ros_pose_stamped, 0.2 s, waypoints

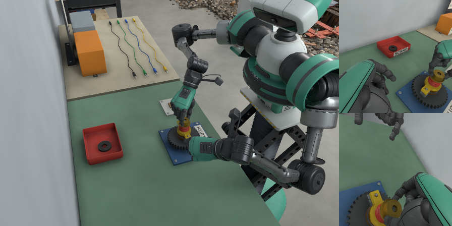R 394 -16 136, 0 1 -100, 80 60 0, 17, tips 16 23 124, 16 67 126, 7 44 64, -9 41 58, -21 41 52. L 416 154 180, -28 -61 -74, -91 42 0, 44, tips 15 -6 124, 15 -87 126, 6 -43 74, -10 -40 66, -22 -39 59. Base. Camera 743 728 869, -27 -71 -65, -94 35 1
right_pose: {position: {x: 0.3943, y: -0.0162, z: 0.1358}, orientation: {x: -0.450, y: -0.893, z: -0.003, w: 0.002}}
right_gripper: {position: 0.0170}
right_thumb: {thumb_x: 0.0156, thumb_y: 0.0232, thumb_z: 0.1242}
right_index: {index_x: 0.0160, index_y: 0.0666, index_z: 0.1255}
right_middle: {middle_x: 0.0066, middle_y: 0.0438, middle_z: 0.0644}
right_ring: {ring_x: -0.0094, ring_y: 0.0407, ring_z: 0.0575}
right_little: {little_x: -0.0215, little_y: 0.0407, little_z: 0.0521}
left_pose: {position: {x: 0.4160, y: 0.1536, z: 0.1799}, orientation: {x: 0.505, y: -0.784, z: 0.194, w: 0.304}}
left_gripper: {position: 0.0442}
left_thumb: {thumb_x: 0.0147, thumb_y: -0.0061, thumb_z: 0.1244}
left_index: {index_x: 0.0153, index_y: -0.0874, index_z: 0.1259}
left_middle: {middle_x: 0.0065, middle_y: -0.0431, middle_z: 0.0738}
left_ring: {ring_x: -0.0100, ring_y: -0.0401, ring_z: 0.0658}
left_little: {little_x: -0.0215, little_y: -0.0392, little_z: 0.0595}
base: {forward: 0.0000, left: 0.0000, turn_left: 0.000}

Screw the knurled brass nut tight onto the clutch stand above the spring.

right_pose: {position: {x: 0.3945, y: -0.0174, z: 0.1345}, orientation: {x: -0.537, y: -0.844, z: 0.001, w: 0.006}}
right_gripper: {position: 0.0025}
right_thumb: {thumb_x: 0.0195, thumb_y: 0.0632, thumb_z: 0.1074}
right_index: {index_x: 0.0221, index_y: 0.0283, index_z: 0.1063}
right_middle: {middle_x: 0.0066, middle_y: 0.0448, middle_z: 0.0627}
right_ring: {ring_x: -0.0104, ring_y: 0.0416, ring_z: 0.0568}
right_little: {little_x: -0.0212, little_y: 0.0408, little_z: 0.0519}
left_pose: {position: {x: 0.4165, y: 0.1534, z: 0.1797}, orientation: {x: 0.505, y: -0.784, z: 0.194, w: 0.304}}
left_thumb: {thumb_x: 0.0148, thumb_y: -0.0062, thumb_z: 0.1244}
left_index: {index_x: 0.0153, index_y: -0.0876, index_z: 0.1259}
left_middle: {middle_x: 0.0065, middle_y: -0.0431, middle_z: 0.0739}
left_ring: {ring_x: -0.0098, ring_y: -0.0402, ring_z: 0.0656}
left_little: {little_x: -0.0210, little_y: -0.0392, little_z: 0.0588}
